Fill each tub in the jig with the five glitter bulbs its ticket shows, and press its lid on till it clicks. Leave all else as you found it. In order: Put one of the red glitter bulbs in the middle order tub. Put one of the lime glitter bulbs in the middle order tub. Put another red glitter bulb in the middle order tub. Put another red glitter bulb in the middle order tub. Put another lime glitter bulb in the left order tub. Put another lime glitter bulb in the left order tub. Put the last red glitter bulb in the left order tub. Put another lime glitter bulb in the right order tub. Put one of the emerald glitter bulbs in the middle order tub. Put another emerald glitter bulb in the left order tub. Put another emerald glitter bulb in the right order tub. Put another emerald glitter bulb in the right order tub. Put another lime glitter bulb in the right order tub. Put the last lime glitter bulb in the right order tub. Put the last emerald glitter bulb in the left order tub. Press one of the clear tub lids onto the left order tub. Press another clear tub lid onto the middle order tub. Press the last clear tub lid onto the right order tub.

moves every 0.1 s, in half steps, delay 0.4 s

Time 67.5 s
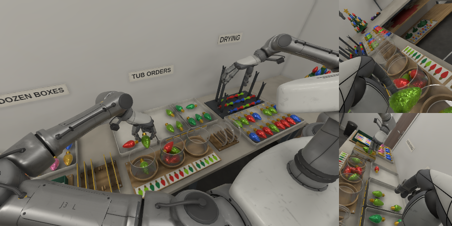C538 R586592431483599499402483492104t509490633i525612635m507613635r489613631e689560386 L474629365500600501405500469021t514474634i517424635m507451568r489453560e420573278

L496550496492500524500t501487497e497510532
L494544496491500528500t501487497
L494540496493500526500t501487497
L496530498494500520500t501487497
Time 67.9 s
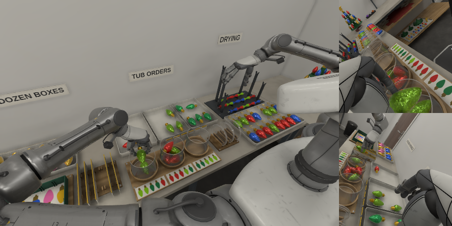C538 R586592431483599499402483492104t509490633i525612635m507613635r489613631e688560386 L471639355497600499405497469021t514474634i517424635m507451568r489453560e419574270

L498522498496500514500t501487497
L498510498498500508500t501487497
L500502496500500504500t501487497
Lt501487497
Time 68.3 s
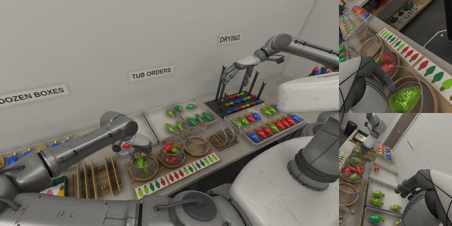C538 R586592431483599499402483492104t509490633i525612635m507613635r489613631e688559386 L469649355481598494407479470021t514474634i517424635m507451568r489453560e419577276

L500498498t501487497
Lt501490498i501510498
Lt500496499i500504499
Lt500501500i500499500
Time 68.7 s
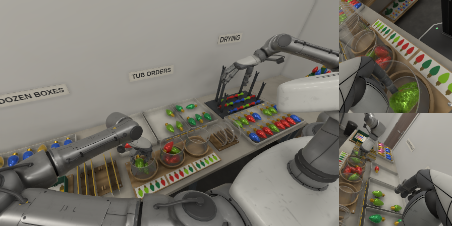C538 R586592431483599499402483492104t509490633i525612635m507613635r489613631e688559386 L468652354474596491409472470021t514474634i517424635m507451568r489453560e419578278

L500496498
L500494498t500501500i500499500
hold
L502496498t499502500i500498500
L502496498
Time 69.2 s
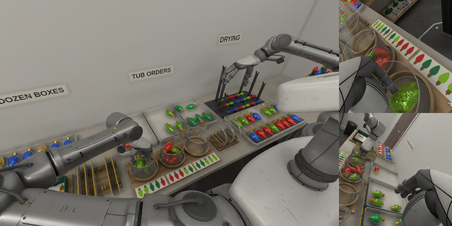C538 R586592431483599499402483492104t509490633i525612635m507613635r489613631e688559386 L468652355474596491409472470022t514475634i517423635m507451568r489453560e419578278

L500494498t500503500m500501503r500501503
L500480498500500498500m500501506r500502505
L502464498502500492500
L506454498508500478500
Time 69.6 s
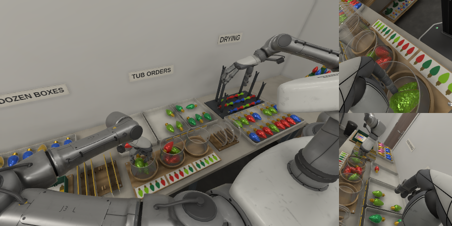C538 R586592431483599499402483492104t509490633i525612635m507613635r489613631e689559386 L468651355474596491409472470024t514477634i517421635m507451568r489453560e419578278

L508448500513498464500m500500504r500501504
L506434504513494464500m500501505r500501504
L500422508509486472500m500500505r500501505
L490436520504468486500i499499500m500500504
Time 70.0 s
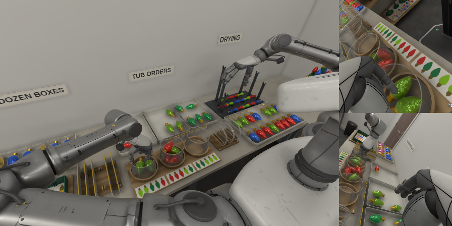C538 R586592431483599499402483492104t509490633i525612635m507613635r489613631e688559386 L469648355476597492408474470027t514479634i517420635m507453573r489455565e419576277

L481462532502450494500e506478482
L477488538500438498500r500500501
L477500538500436500500
L475506538502434500500
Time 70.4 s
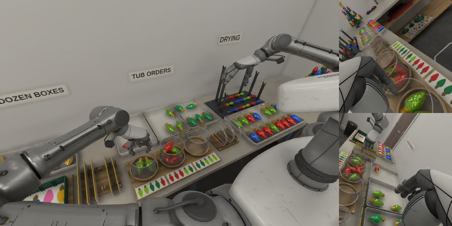C538 R586592431483599499402483492104t509490633i525612635m507613635r489613631e689559386 L471635356498600499406498465027t514479634i517420635m507453578r489456569e420572269

L477508536502436502500
L477508536502436502500
L477508538502436502500
L475510540502434500500
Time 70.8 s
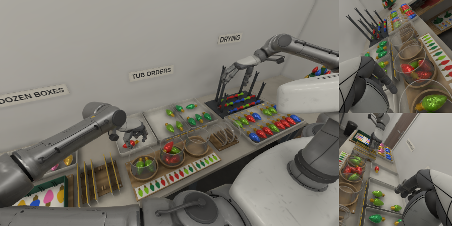C538 R586592431483599499402483492104t509490633i525612635m507613635r489613631e688560386 L466630363500600499427500432027t514479634i516419635m507453580r489456571e421569265

L475512540502434500500
L475516542502434502500
L473522545502436502500
L469536551502436502500
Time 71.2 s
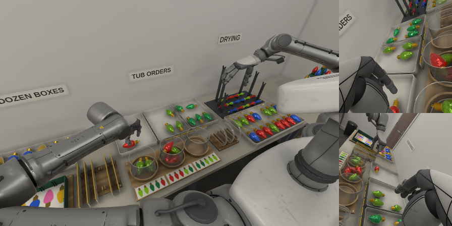C538 R586592431483599499402483492104t509490633i525612635m507613635r489613631e688560386 L461632371500600499465499406027t514479634i516419635m507453580r489456571e420571266

L467546553502440502500e499548574
L471552549500452502500e503542572
L477550540500466502500
L486534524502482502500
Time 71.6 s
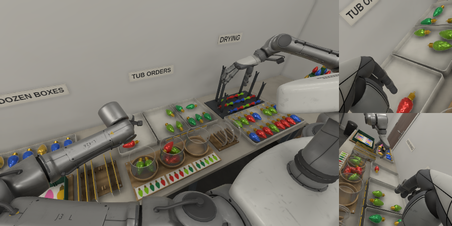C538 R586592431483599499402483492104t509490633i525612635m507613635r489613631e688560386 L456635380501600499510499400027t514479634i516419635m507453580r489456571e419577274

hold
hold
L502500496500500502500
hold
